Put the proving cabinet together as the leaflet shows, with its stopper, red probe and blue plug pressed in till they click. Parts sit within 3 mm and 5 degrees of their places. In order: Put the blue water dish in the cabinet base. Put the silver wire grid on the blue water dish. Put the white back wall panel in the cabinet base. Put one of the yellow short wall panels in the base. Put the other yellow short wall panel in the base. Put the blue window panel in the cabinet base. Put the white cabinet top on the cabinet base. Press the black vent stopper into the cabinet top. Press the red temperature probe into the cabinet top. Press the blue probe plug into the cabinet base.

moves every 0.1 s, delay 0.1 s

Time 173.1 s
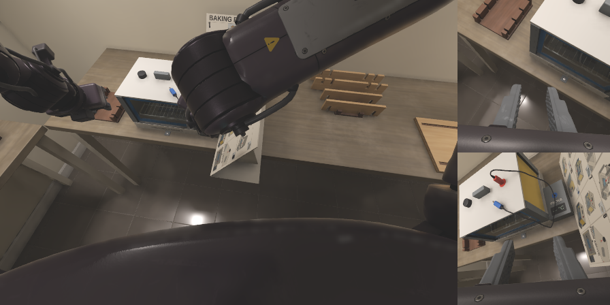C561 R484591332479572566584548475047e561505301 L411601342484582555596500529029e372538251 E494560

hold
hold
hold
B501497501
B502489503
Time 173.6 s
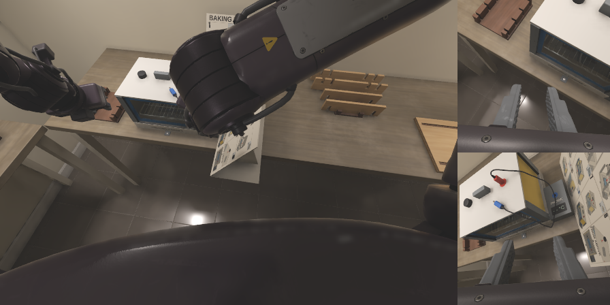C561 R484591332479572566584548474047e561505301 L411601342484582555596499529029e372538251 E494560

B504477506
B507465509
B509454512
B511447515
B512441516
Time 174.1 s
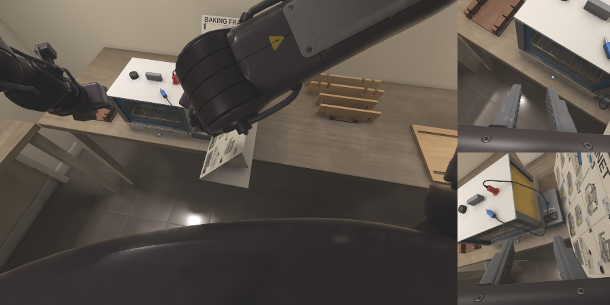C561 R485591332479572566584548474047e563505301 L412601343484582555596500529029e373537252 E494560

B512439517
B512438517
B512441517
B512445515
B510451513
